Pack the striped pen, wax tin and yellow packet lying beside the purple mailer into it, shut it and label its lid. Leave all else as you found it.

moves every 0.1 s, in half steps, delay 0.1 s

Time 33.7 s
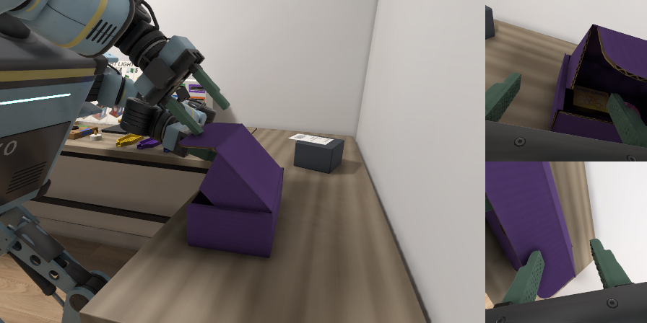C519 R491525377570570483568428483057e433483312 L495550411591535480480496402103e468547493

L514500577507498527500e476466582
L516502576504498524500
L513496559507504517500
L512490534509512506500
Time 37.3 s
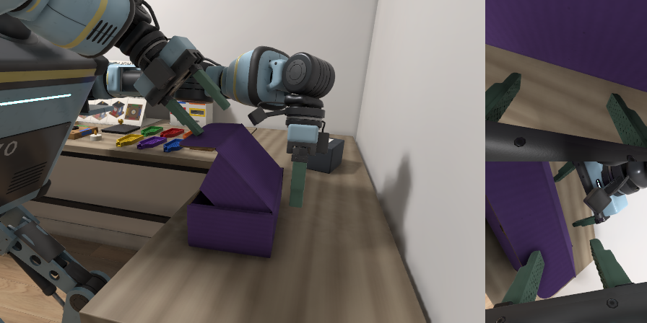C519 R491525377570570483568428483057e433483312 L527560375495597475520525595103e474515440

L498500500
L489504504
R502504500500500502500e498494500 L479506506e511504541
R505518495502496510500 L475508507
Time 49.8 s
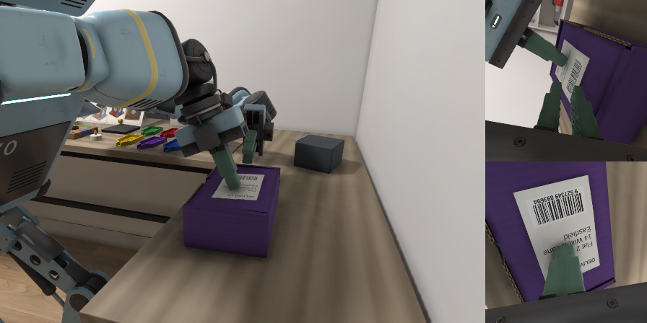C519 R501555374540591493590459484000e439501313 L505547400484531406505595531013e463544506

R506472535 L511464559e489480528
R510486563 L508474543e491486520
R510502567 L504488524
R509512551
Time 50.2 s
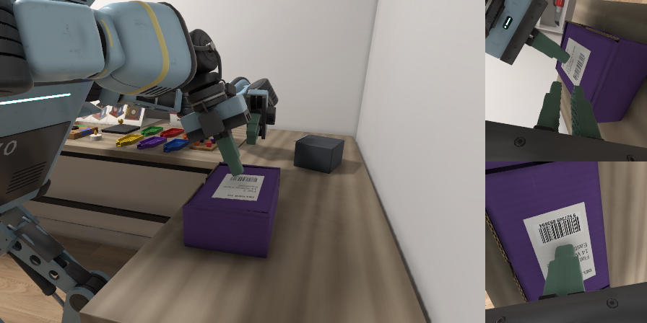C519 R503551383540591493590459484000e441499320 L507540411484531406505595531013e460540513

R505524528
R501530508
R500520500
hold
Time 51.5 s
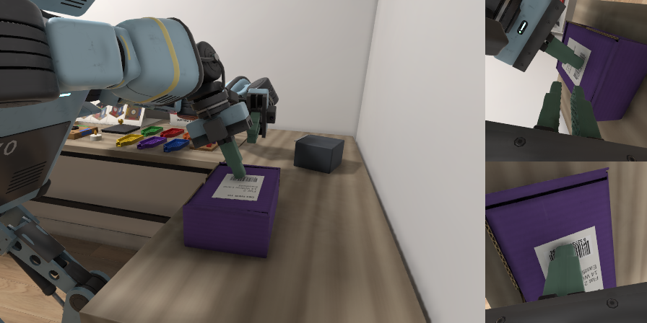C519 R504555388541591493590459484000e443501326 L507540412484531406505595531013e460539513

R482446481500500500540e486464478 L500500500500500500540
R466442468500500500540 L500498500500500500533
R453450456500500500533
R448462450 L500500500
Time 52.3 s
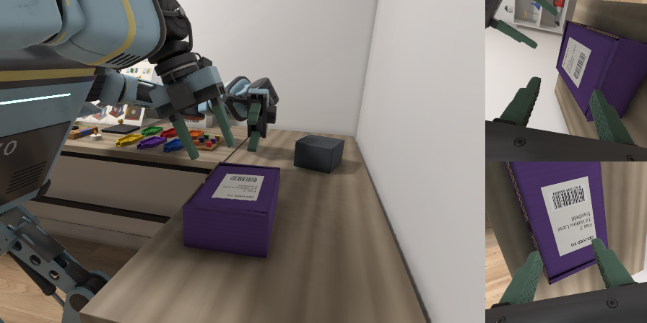C519 R491539376540591493590459484060e436492311 L507540412484531406505595531060e460539513

hold
hold
hold
hold
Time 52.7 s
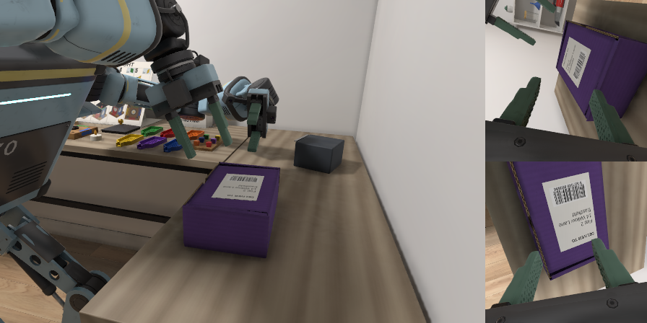C519 R490538376540591493590459484060e435492310 L507540412484531406505595531060e460539513

hold
hold
hold
hold
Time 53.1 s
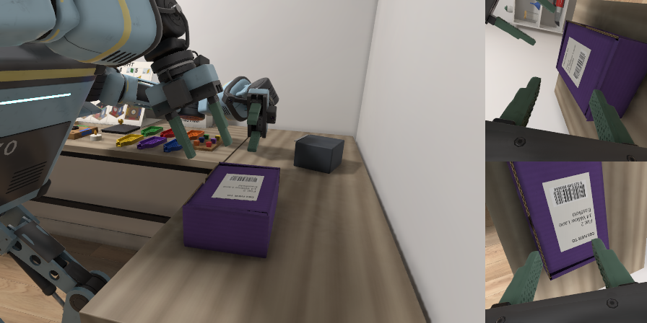C519 R490538376540591493590460484060e435492310 L507540412484531406505595531060e460539513

done
